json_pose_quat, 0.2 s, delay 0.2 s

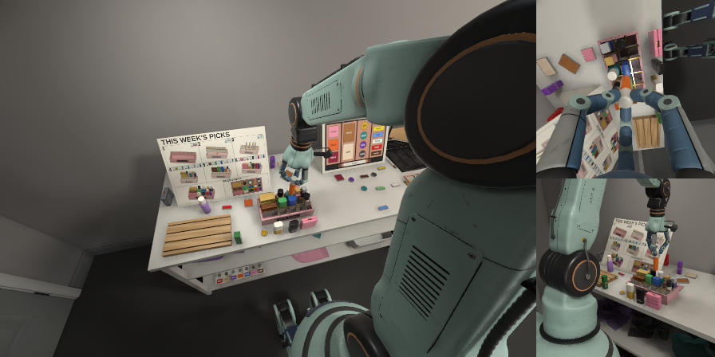R 416 3 212, 0 1 -100, -72 70 1, 17, tips 0 -17 146, 14 8 146, -14 8 146. Base. Camera 48 191 693, 62 -16 -77, -25 -97 0
{"arm": {"position": [0.416, 0.003, 0.212], "rotation": [0.004, -0.390, 0.921, 0.004], "gripper": 0.017, "thumb": [0.000, -0.017, 0.146], "index": [0.014, 0.008, 0.146], "middle": [-0.014, 0.008, 0.146]}, "base": [0.000, 0.000, 0.000]}

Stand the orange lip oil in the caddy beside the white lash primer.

{"arm": {"position": [0.408, -0.040, 0.199], "rotation": [0.001, -0.368, 0.930, 0.000], "gripper": 0.002, "thumb": [0.000, -0.009, 0.143], "index": [0.004, 0.002, 0.141], "middle": [-0.005, 0.002, 0.141]}}
